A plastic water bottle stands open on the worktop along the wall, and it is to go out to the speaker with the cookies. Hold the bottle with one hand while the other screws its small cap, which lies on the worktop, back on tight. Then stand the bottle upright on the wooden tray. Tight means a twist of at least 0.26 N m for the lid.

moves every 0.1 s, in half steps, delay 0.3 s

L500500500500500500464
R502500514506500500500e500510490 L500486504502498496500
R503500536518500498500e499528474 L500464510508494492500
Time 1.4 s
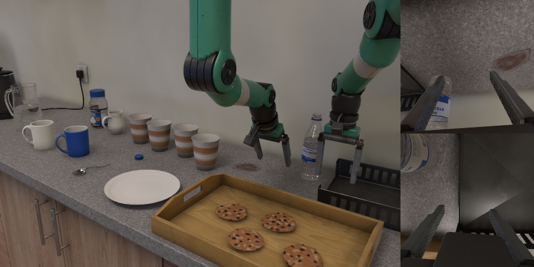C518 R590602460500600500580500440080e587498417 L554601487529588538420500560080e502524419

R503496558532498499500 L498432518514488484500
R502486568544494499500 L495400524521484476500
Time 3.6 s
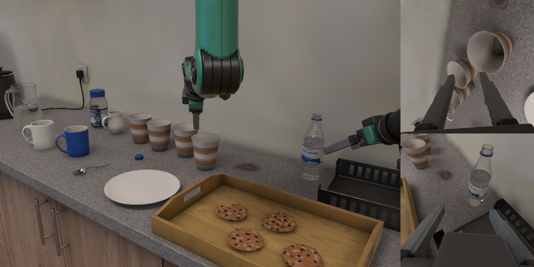C518 R589580458469557576593500538080e583524361 L491578511497575566507566425044e505523411

L391518471503414456500
L391518465505414456500
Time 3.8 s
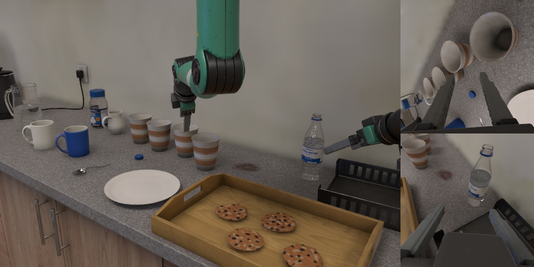C518 R589580458469557576593500538080e583524361 L481579510491576564536563431044e506523413

L395520457507414456500
L397522454509414456500
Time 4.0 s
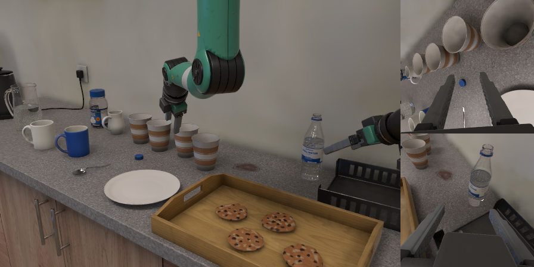C518 R589580458469557576593500538080e583524361 L471581508486577562561556444044e506523415

L403534448507416456500
L411552444501420456500
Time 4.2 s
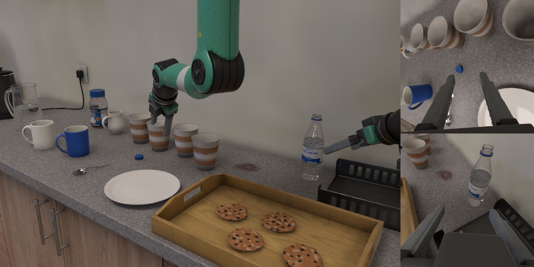C518 R589580458469557576593500538080e583524361 L462583504481578559580547464044e506523417

L423574442495424454500
L439590439491430452500
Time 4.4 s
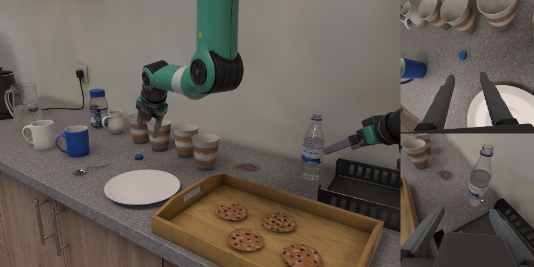C518 R589580458469557576593500538080e583524361 L453585500477580556593536487044e505523419

L457588443489440456500
L471572449489454464500
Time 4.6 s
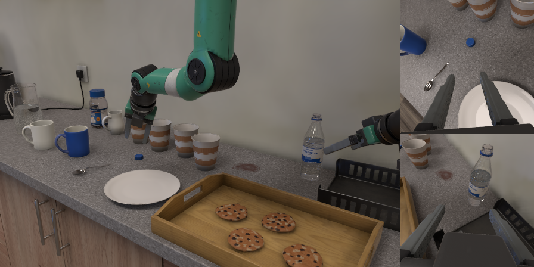C518 R589580458469557576593500538080e583524361 L446591495476583550597522510044e502523422

L485546468491470478500
L492522482
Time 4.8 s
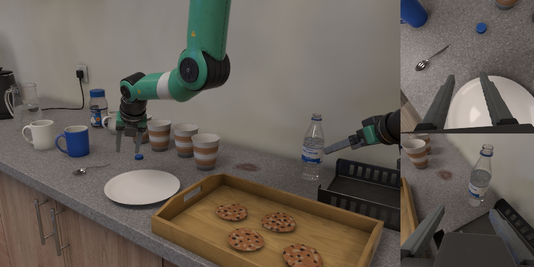C518 R589580458469557576593500538080e583524361 L441599489480588543595508529044e497523426

hold
hold
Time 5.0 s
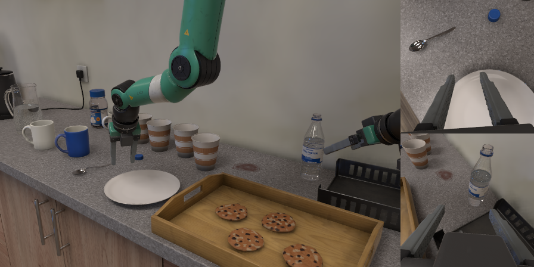C518 R589580458469557576593500538080e583524361 L440604486483591538592501539044e493522428

L500500500500500500500
hold
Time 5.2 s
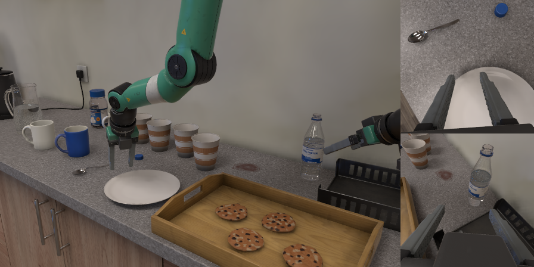C518 R589580459469557576593500538080e583524361 L439605485483591537591500541044e493522429

hold
B502505496
B507516485
B514531472
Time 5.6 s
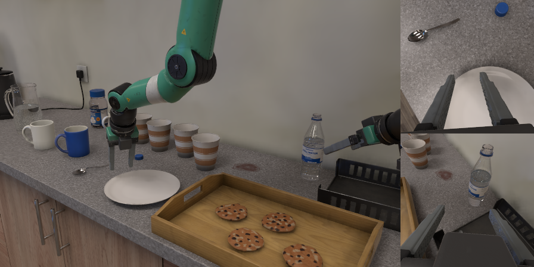C518 R589580458469557576593500538080e583524361 L439605485483591537591500541044e493522429

B520543461
B522549456
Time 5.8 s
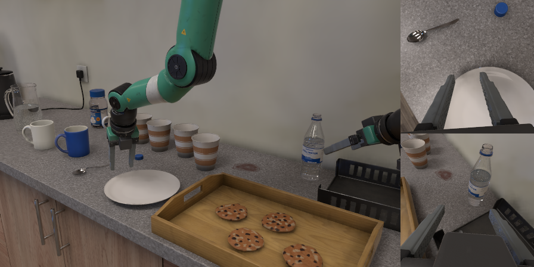C518 R589581459470557576593500536080e581524362 L440606488484591537592500540044e492522432

B522548456
B518540463
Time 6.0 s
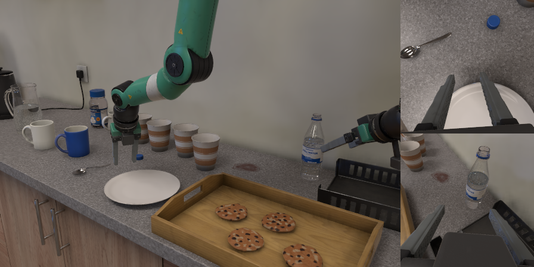C518 R588580467475557578595500530080e576524368 L441605507486591538594500533044e490522443

B512526476
B505510490
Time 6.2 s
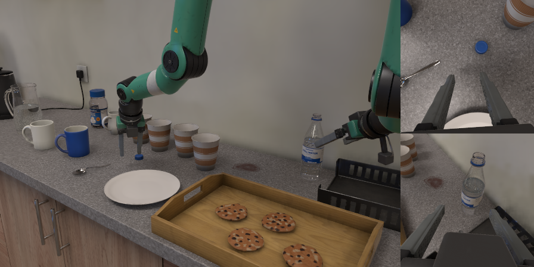C518 R587580473479557579597500525080e569524376 L442605519488591539596500529044e488522456

hold
hold
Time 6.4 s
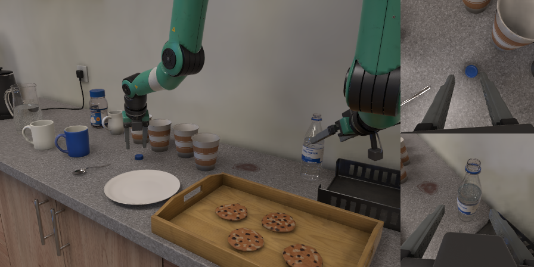C518 R587580478483557580598500521080e564524382 L444605530490591539597500525044e487522464

hold
hold
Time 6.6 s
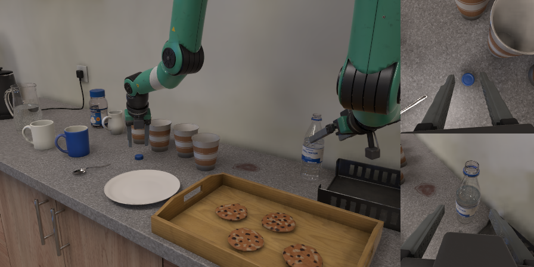C518 R587580477483557580598500521080e564524382 L445605530490592539597500524044e487522465

hold
R497514519 L500514500491500497500
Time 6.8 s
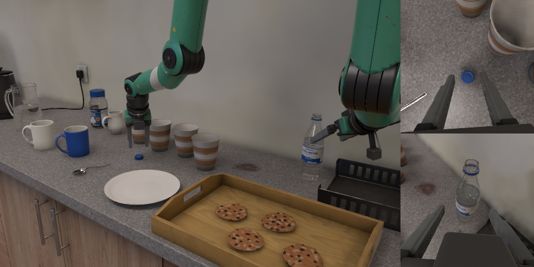C518 R588580477483557580598500521080e565524382 L445605530490591539597500524044e487522465

R494528539500498500495 L498530502483498495500
R487544563 L499542504470498492500
R485550571500498500500 L499544504466498491500
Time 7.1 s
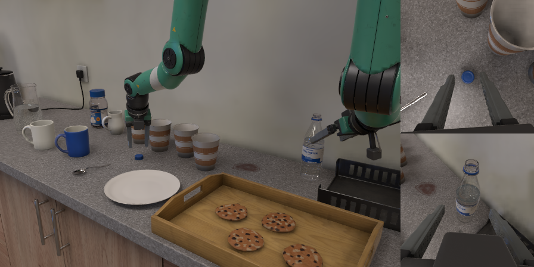C518 R587581477483557580598500521080e565523382 L445606529491592538597500524044e487522465

R484550569500498500495 L500538500469500493500
R487544561 L500528498477500495500
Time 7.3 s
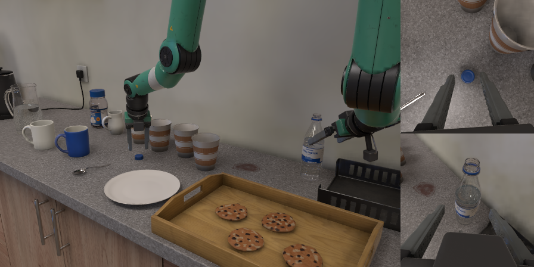C518 R587585483482557580598500522075e568523387 L445610530492595531597500525044e483521470

R491534544 L503520495
R494524529 L502514498498500500500
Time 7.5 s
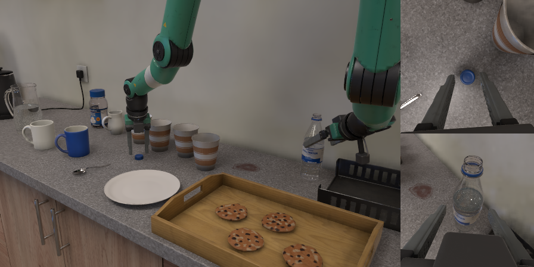C518 R585589489482557580598500522070e572522394 L445614530495598521597500525044e478517479

R496514515
R499508506498502500500
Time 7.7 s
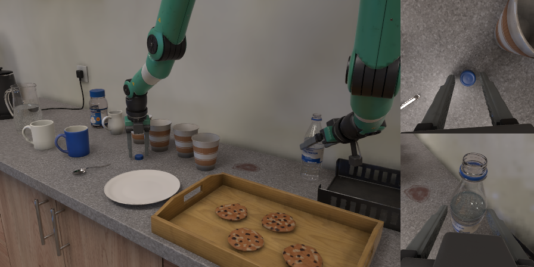C518 R584593494481557580597500523070e574520401 L445616530496599516597500525044e475514484

hold
hold
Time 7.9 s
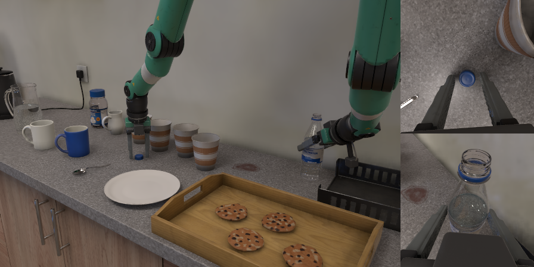C518 R584594496481557580597500523070e576519405 L445617530495599516597500525044e474514484

hold
R500500500500500500495 L500500500500500500495
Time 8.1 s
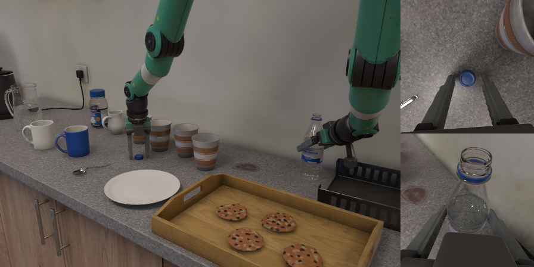C518 R584594496482557580598500522070e576519405 L445617530495598517597500525044e474514484

hold
hold
R500500500500500500495 L500500500500500500495
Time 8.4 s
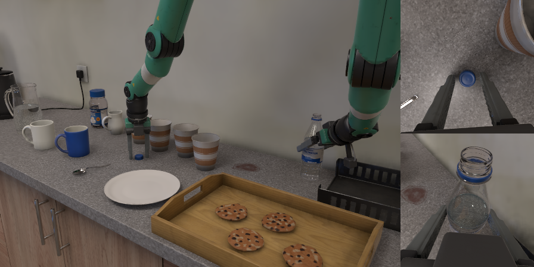C518 R584594496482557580598500522070e576519405 L445617530495598517597500525044e474514484

hold
R500500500500500500495 L500500500500500500495
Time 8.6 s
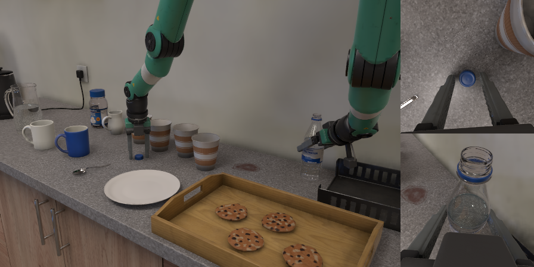C518 R584594496482557580598500522065e576519405 L445617530495598517597500525039e474514484

hold
L500500500500500500495
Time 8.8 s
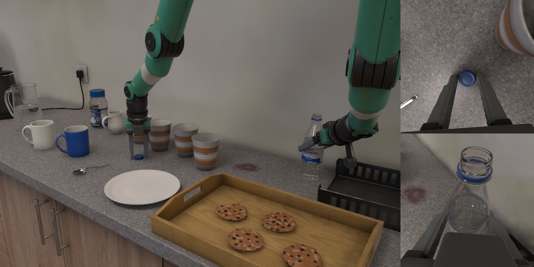C518 R584594496482557580598500522061e576519405 L445617530495598517597500525035e474514484

hold
R500500500500500500495
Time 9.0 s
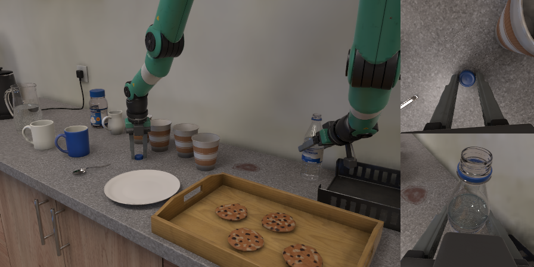C518 R584594496482557580598500522059e576519405 L445617530495598517597500525030e474514484

hold
hold
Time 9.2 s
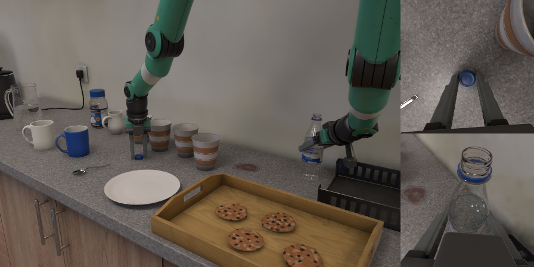C518 R584594496482557580598500522059e576519405 L445617530495598517597500525030e474514484

R500494500 L500498500496504501500
R500488500500498498500 L500496502492510501500
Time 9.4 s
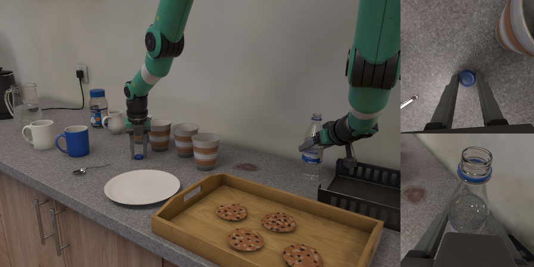C518 R584594496482557580598500522058e576519405 L445617530495598517597500525030e474514484

R498482500501496494500 L501492504490514504500
R498480502504494487500 L501490504493514507500
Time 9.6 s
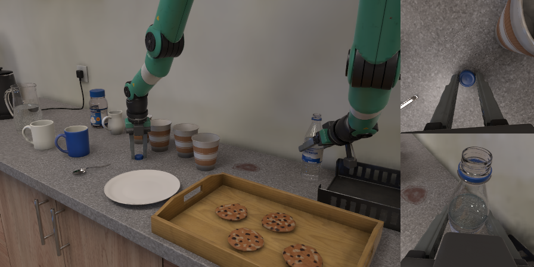C518 R583594496482557580598500522058e576519405 L445617530495599516597501525030e474514484

R496484499507492481500 L503486504502512512500
R496486499508490474500 L504482501513508516500
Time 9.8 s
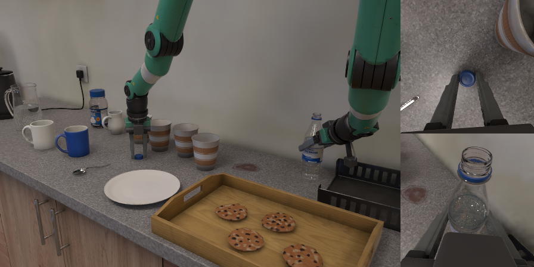C518 R583593496482558580597499523058e575519403 L445616530495599513598502521030e474513486

R494490499508486470500 L512466498523506521500
R494494501507486469500 L521448493530504522500
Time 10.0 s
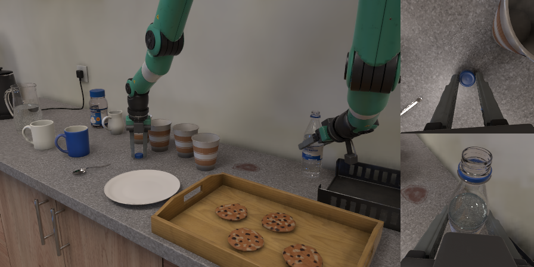C518 R583592496483557580597493525058e574520401 L445615530492599513598505517030e476514484

R494498501509486468500 L530422487536504523500
R494500499509486466500 L538400482538506522500
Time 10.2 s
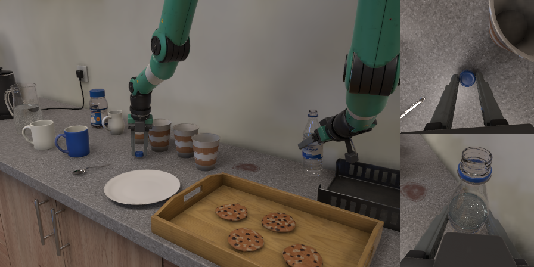C518 R582591496486557581595484528058e572521400 L445612530487597519598510515030e482519477

R492500499509484466500 L546388483538508520500
R494498499509484466500 L557388489533512517500
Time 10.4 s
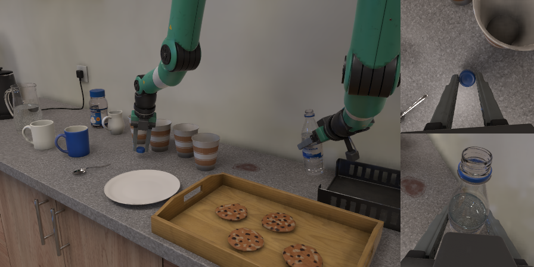C518 R582591496488556582591474532058e571521399 L448606529481594529598516515030e490522465

R492498501509484466500 L573406501528518512500
R492498499509484464500 L589428512523526506500
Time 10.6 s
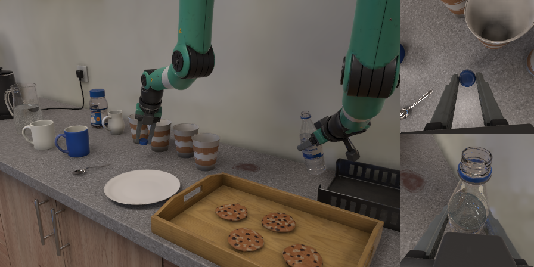C518 R581591496490555583586463535058e571521398 L452596527475588540597520515030e497524454

R492498499509484466500 L609454522520532501500
R494498499507486469500 L625472525516538496500
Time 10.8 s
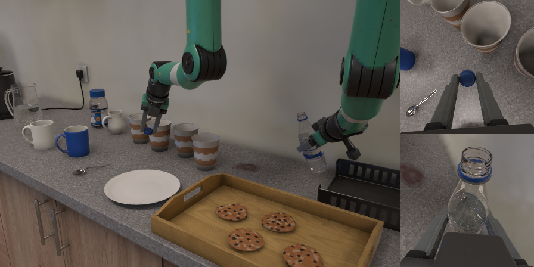C518 R581591496491554584580453538058e570522397 L457587527473583548596524513030e502523445

R496498499506488473500 L639482519513544492500
R496498501505490477500 L644484512513546490500
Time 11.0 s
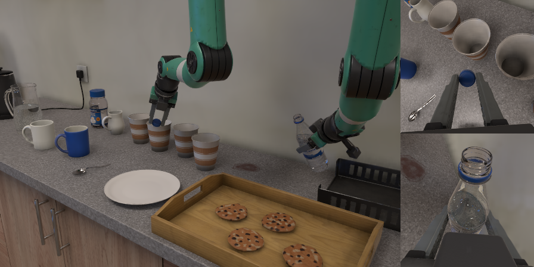C518 R580591496493552585572444541058e569522397 L466582529477580556597524505030e503522439

R498498500504494485500 L646486500511546490500
L646484489510546488500
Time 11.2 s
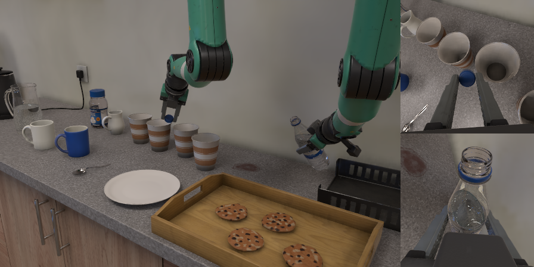C518 R579591496494551586565437542058e569522396 L478580530485578561597523494030e501521435

L644482476508546489500
L642482464508548487500
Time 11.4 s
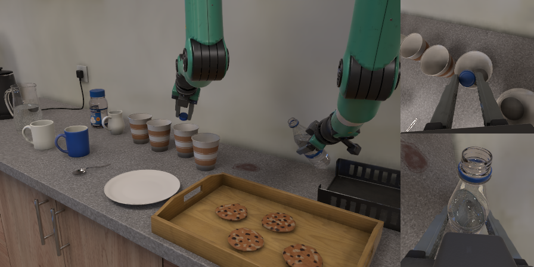C518 R579590496495551586560433543058e569522396 L491579531496576565596521481030e499520431

L638480452508548487500
L632480441506550485500
